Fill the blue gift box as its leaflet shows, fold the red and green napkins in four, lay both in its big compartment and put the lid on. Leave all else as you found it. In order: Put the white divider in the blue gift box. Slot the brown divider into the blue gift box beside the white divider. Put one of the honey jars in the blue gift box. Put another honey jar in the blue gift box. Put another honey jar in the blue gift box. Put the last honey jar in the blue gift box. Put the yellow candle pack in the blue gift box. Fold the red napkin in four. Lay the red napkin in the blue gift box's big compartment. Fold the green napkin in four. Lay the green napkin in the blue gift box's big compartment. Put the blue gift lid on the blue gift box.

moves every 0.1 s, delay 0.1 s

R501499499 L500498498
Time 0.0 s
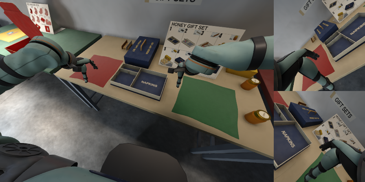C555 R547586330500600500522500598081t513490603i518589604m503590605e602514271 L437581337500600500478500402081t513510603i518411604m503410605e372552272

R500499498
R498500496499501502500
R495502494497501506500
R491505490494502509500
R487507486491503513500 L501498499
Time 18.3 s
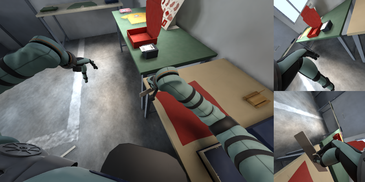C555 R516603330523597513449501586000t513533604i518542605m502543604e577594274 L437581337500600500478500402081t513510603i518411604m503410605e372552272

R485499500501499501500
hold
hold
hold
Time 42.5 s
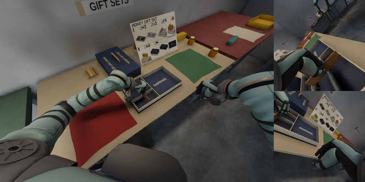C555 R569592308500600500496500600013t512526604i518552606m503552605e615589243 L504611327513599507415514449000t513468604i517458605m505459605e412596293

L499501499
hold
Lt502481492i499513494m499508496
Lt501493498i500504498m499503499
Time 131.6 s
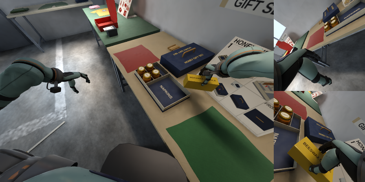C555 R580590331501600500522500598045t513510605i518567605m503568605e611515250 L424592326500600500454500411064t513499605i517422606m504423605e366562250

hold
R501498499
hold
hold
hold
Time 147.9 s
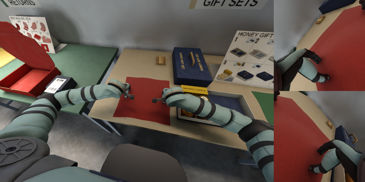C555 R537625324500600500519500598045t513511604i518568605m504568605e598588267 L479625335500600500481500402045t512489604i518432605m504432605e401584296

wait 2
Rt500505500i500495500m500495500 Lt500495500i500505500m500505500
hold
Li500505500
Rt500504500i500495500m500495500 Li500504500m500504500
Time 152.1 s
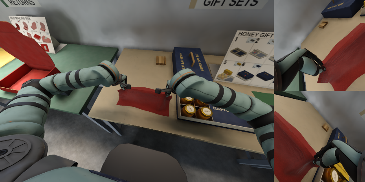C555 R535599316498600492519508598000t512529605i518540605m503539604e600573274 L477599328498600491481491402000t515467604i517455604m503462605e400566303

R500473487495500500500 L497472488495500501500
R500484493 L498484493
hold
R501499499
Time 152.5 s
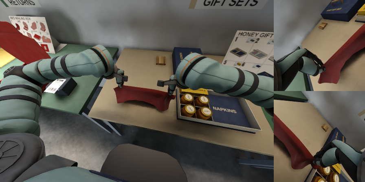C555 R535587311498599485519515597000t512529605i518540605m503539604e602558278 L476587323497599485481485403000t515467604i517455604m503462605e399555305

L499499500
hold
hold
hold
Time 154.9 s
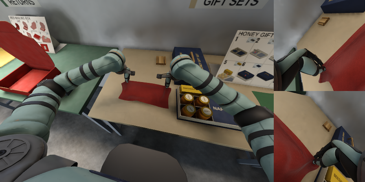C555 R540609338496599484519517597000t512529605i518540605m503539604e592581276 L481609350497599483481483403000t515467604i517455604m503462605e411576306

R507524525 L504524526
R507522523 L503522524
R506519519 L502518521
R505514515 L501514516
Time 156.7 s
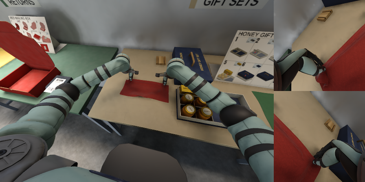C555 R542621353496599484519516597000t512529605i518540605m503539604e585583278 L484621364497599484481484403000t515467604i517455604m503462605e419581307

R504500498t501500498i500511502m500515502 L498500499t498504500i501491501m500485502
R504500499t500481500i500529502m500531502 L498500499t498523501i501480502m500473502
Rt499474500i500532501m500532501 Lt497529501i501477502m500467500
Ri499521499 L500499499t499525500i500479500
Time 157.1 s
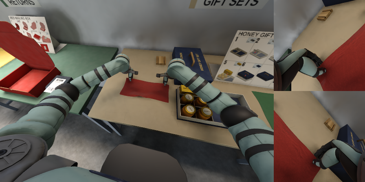C555 R543622353496599484519516597022t513523605i519557607m503559607e586583277 L483622364497599484481484403021t514477605i517442606m503444607e418581306

Ri498511498 Li500488499
Lt500505499
hold
hold
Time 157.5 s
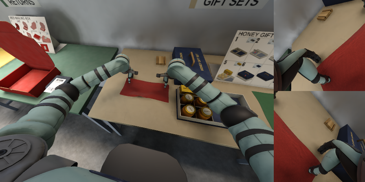C555 R543622353496599484519516597055t512506604i518573606m503574606e586583277 L483622364497599484481484403056t513495604i518426605m503426605e418581306

hold
L500498499
hold
R500497499 L500497499
hold
R500489499 L500490499
R500477498 L500480499
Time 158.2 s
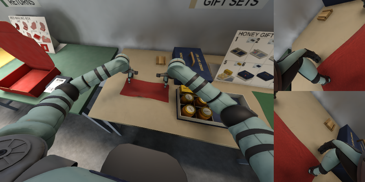C555 R543621353496599484519516597056t512505604i517574605m503574606e586583277 L483621364497599484481484403056t513495604i518426605m503426605e418581306

R500463498 L492475500
R500452498 L479474503
R512456496 L467481506
R532473492 L457491508500501501500
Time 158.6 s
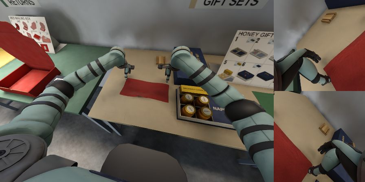C555 R544605352496599485518516597056t512505604i517574605m503574606e587577280 L477612366497599484481484403056t513495604i518426605m503426605e414576307

R543487489500498500500 L463497505501506500500
R544494488500494500500 L477498498501512499500
R530497490501489501500 L492497492501515499500
R510498494502485501500 L504497489501516499500
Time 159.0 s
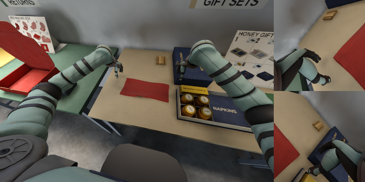C555 R561600348497599485512515598056t512505604i517574605m503574606e599574274 L464611367496599486469485406056t513495604i518426605m503426605e404574302

R493499498502482501500 L512498487501516499500
R484499501501481501500 L515499486501516498500
R481498502501482501500 L517499486501517498500
R479497501502482501500 L518498486501517498500
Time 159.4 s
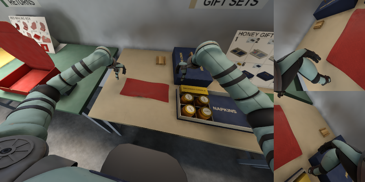C555 R558600348499599487485513598056t512505604i517574605m503574606e601576272 L469610362495599489447488416056t513495604i518426605m503426605e402575301

R477498501502481501500 L519498485501517499500
R477498502502482501500 L519498485501516499500
R477498502502482502500 L519497485500516498500
R477498501502482502500 L519498485500517498500
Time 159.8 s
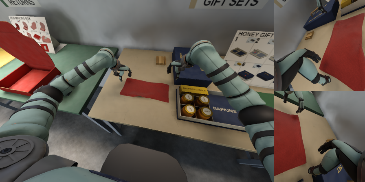C555 R548600350501599490458510590056t512505604i517574605m503574606e596577275 L477610356494599491427490432056t513495604i518426605m503426605e404577301

R477498501502482501500 L519498485501517498500
R478498502502481501500 L519498485501516498500
R477497502502481501500 L518498485501516499500
R477497501502482501500 L518498486501517499500
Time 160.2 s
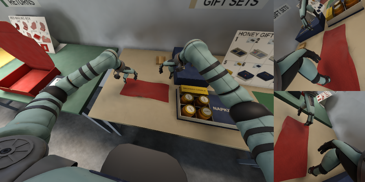C555 R537599351502600493434507575056t512505604i517574605m503574606e590577278 L485610350495600494412493453056t513495604i518426605m503426605e407579302

R478498501502482502500 L519498486501517498500
R478498502502482502500 L519498485501516498500
R478498502502482501500 L519498485501516498500e515507504
R477498501502482501500 L519498485501517498500e517507504
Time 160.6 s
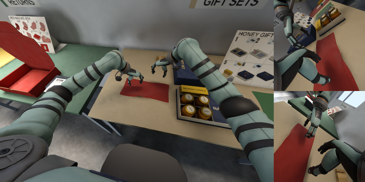C555 R527599352502600496416504554056t512505604i517574605m503574606e583576282 L494610344496600497403496477056t513495604i518426605m503426605e411581304

R477500501502482501500 L519498485501517498500e517505504
R477504502502481501500 L518497485501516499500e517503505
R481514501502484501500 L518499485501516499500
R486525500502488501500 L518501486501516499500
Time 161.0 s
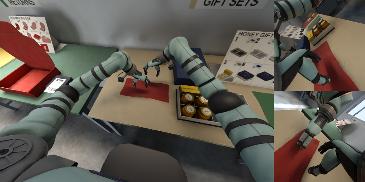C555 R517601354501600499404501528056t512505604i517574605m503574606e573574286 L502610338498600499400498502056t513495604i518426605m503426605e418583305

R492530500501493501500 L515506489500513499500
R497527499 L509512493500508499500
R500517498 L504511496
R500506498 L502504497
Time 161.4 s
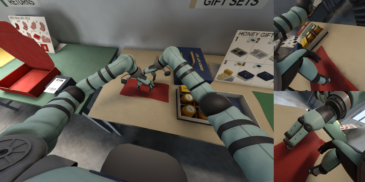C555 R514614354500600500402500520056t512505604i517574605m503574606e566577286 L507614334499600500402499519056t513495604i518426605m503426605e423585306

L500500498
hold
hold
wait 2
R501498498500499500500
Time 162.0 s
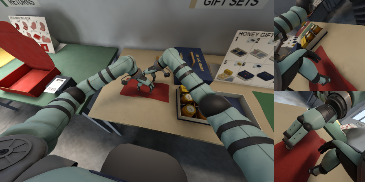C555 R514615354500600500402500520056t512505604i517574605m503574606e566578286 L507615334499600500402499518056t513495604i518426605m503426605e424586305

hold
hold
R497507499500501500500 L498507500500502500500
R494516500501502500500 L496516500500503499500
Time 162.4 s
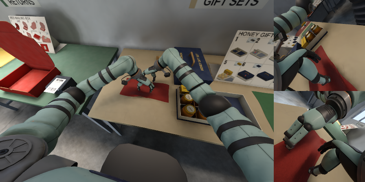C555 R514615354500600500402500519056t512505604i517574605m503574606e566578286 L507615334499600500402499519056t513495604i518426605m503426605e424586305

R495519500501502500500 L497519500500502499500
R498517499 L498517499
R500513498 L500513499
R501508498 L501508499
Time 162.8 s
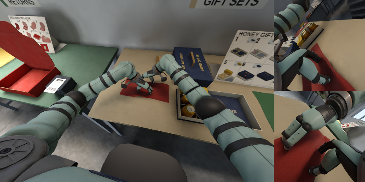C555 R512623354500600500402500521056t512505604i517574605m503574606e563581285 L506623334500600500402500521056t513495604i518426605m503426605e424590303

hold
L500502499
Rt501500500m501500500
Ri501500500 Lt500499501
Rt501504500i501498500m501497500 Lt500495500i500504500m500502500
Rt500506500i500496500m500495500 Lt500494500i500506500m500505500
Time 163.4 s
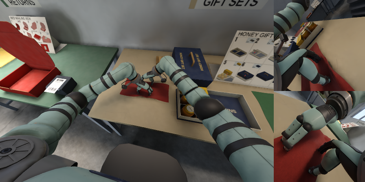C555 R512625355500600501402500521056t512505604i518574605m504574605e563581285 L506624335501600500402501521056t512495604i517427605m503427605e424591303

R501502499i500495500
Rt500506500i500495500m500495500 Lt500494500i500506500m500505500
R501501499i500495500m500495500 Lt500494500i500506500m500505500
Rt501505500i500495500m500495500
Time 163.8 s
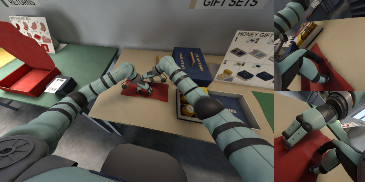C555 R512625355500600501402500521047t512509604i518570605m504568605e562581285 L506624335501600500402501521046t512491604i517432605m503432605e424591303

Rt501505500i500495500m500495500 Li500505500m500504500
Ri500495500m500496500 Lt500495500i500505500m500504500
Rt500505500i500495500m500496500 Lm500504500
Ri500495500m500496500 Lt500495500i500504500m500504500
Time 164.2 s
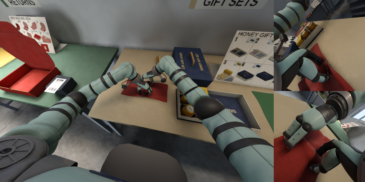C555 R512624355500600501402500521040t513512604i518566605m504563605e562581285 L506624335501600500402501521040t512488604i517436605m503436605e424591303

R501502499t500504500i500495500m500496500 Li500504500m500504500
Rt500504500i500495500m500496500 Lt501495500i500504500m500504500
Rt500504500i500495500m500496500 Li500504500m500504500
Rt500504500i500495500m500496500 Lt501496500i500504500m500504500
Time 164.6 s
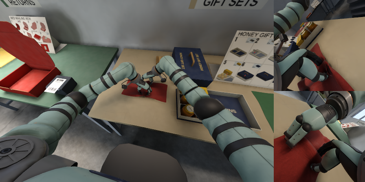C555 R512624355500600501402500521032t512515604i518561605m504559605e562581285 L506624335501600500402501521033t512485604i517439605m503441605e424591303

R502501499t500504500i500495500m500496500 Lt500496500i500504500m500504500
Rt500505500i500495500m500496500 Lt500496500i500504500m500504500
R501502499i500495500m500496500 Lt500495500i500504500m500504500
Rt500505500i500495500m500496500 Lm500504500
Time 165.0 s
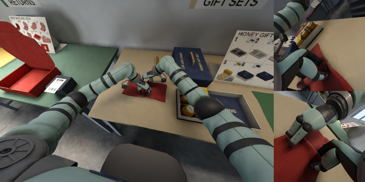C555 R512624355500600501402500521024t512519604i518556605m504554605e562581285 L506624335501600500402500521026t512483604i517443605m503445605e424591303

Rt500505500i500495500m500496500 Lt500495500i500503500m500504500
Rt500505500i500495500m500496500 Lt500495500i500504500m500504500
Rt500505500i500495500m500496500 Lt501494500m500504500
Rt500505500i500494500m500495500 Lt501494500i501504500m500504500
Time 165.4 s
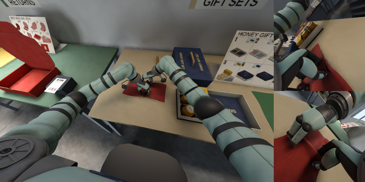C555 R512624355500600501402500521015t512523605i518552606m504549605e562581285 L506624335500600500402500521019t512480605i517447605m503449605e424591303

Rt500506500i500494500m500495500 Lt501494500i501504500m500505500
R502502499t500507500m500495500 Lt500498500i500504500m500505500
R502502499t500502499i500499499m500495500 Li500504500m500505500
Rm500494500 Li500505500m500501499
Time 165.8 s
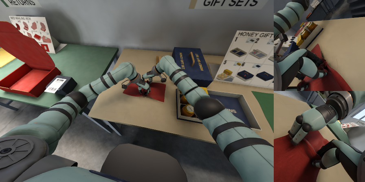C555 R512624355500600501402500521010t512525606i518548606m504545606e562581285 L506624335500600500402500521015t512478605i518451605m503452606e424591303

Rm500494499 L499502499i500505500
Rt500504499i500498499m500499499 Li500506500m500499500
Rt501512497i500493498m500498498 Li500506499
Rt502519494i499489496m500496497 L499503500t501492499i500504499m500501500
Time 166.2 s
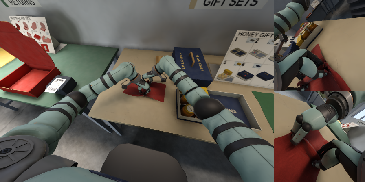C555 R512624355500600501402500521009t512524605i518548605m504542605e562581285 L506624335501600500402501521013t512478605i518454606m503452605e424591303

R501502499t502523493i499487495m500494497 Lt502485496i499508496m500504498
Rt502521493 Lt503478493i499512494m500506497
L499502499t503479493i499512494m500507497
Lt503483494i498511495
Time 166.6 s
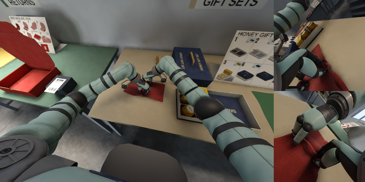C555 R512625355500600501402500521000t515530604i517544604m503541604e562581285 L506624335501600500402501521003t512471603i519458605m503454604e424591303

Lm501505498
Ri499490496m501495497 Lt503483494
Li500512495
hold
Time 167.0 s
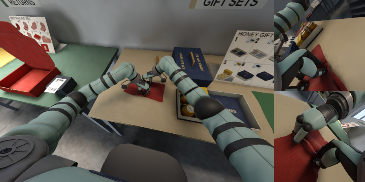C555 R512625355500600501402500521000t515530604i517544604m503541604e562581285 L506624335501600500402500521002t510471603i515457605m504455604e424591303

Lt504483494m500505498
Rm501494498
hold
Rt500517493
Ri500490496 Lm500506498
R501496499t499518493 L500496499
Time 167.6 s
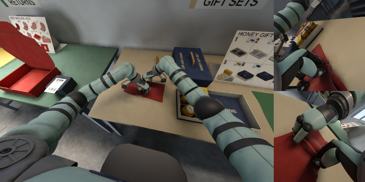C555 R512625355500600501402500521000t516530604i516543604m504540605e562581285 L506624335501600500402501521002t511471604i521459605m504455604e424591303

R501485499 L500485499
R501472499m500494497 L500472498t503482493
R501462499i500489495 L500462498
R501455498 L500455498
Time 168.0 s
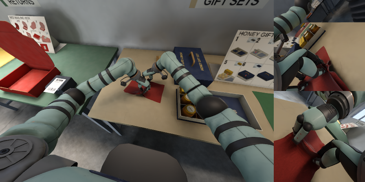C555 R512615354500600501402500521000t516530604i517543605m503540605e565578285 L506614334500600500402500521001t511471604i521459605m504455605e423585305

R501449498t499519493 L501449498
R501446499 L501447498
R501446499 L500447499
R500446496m501493496 L500447496
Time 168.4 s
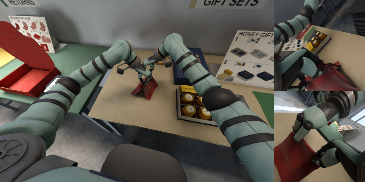C555 R512595354500600501402500521000t516531604i518543605m503540605e567571288 L506594334500600500402500521001t511471604i521459605m504455605e422575310

R499447492 L500449490e503471509
R497454482 L498457479e499477505
R495465469499500500500i498488495m502493497 L496469466e492482502
R494477464 L496480462500500501500e491488500
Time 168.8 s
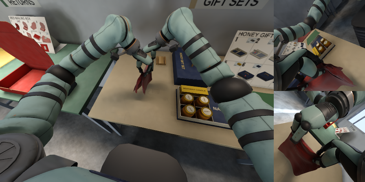C555 R511575349500600501402500521000t516531604i518544605m502540605e569561291 L505575328500600501402500521001t510471604i521459605m504455605e421562314

R495486470 L497488468499500501500
R498492480t499519493i502487495 L498492479
Rt499519492 L499497490
hold
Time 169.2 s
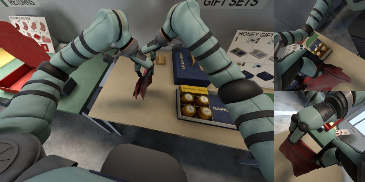C555 R509570338500600500402500521000t517531604i515543605m502539605e575561290 L504570317499600500402499521001t510471604i521460605m504455605e418557314

Rm502493496
R500498499i500487494
hold
hold
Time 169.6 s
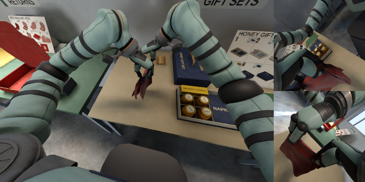C555 R508570338500600500402500521000t518531604i516543605m502539605e575561289 L504570316499600500402499521001t510471604i521460605m504455605e418557314

B500498500
B500492500
B500482500
B501472500
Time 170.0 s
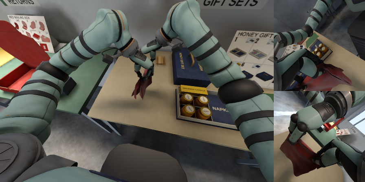C555 R509570338501600499402501521000t518531604i517543605m502539605e577561289 L504570316500600500402500521001t510471604i521460605m504455605e420557314

B501463500
B501455500
B501448500
B501442500
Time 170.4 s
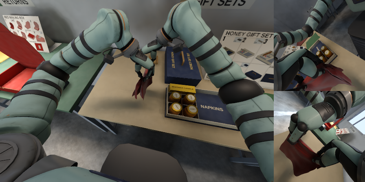C555 R509570338500600500402500521000t518531604i517543605m502539605e573561290 L504570316499600500402499521001t510471604i521460605m504455605e416557315

B501438499
B501435499
B501433500
B501433500
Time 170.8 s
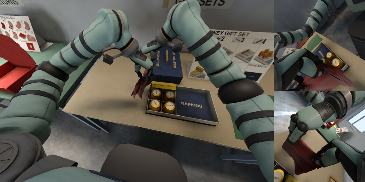C555 R509570338500600500402500521000t518531604i517543605m502539605e572561290 L504570316499600500402499521001t510471604i521460605m504455605e414557315

B501434499
B501437499
B501441500
B501447500
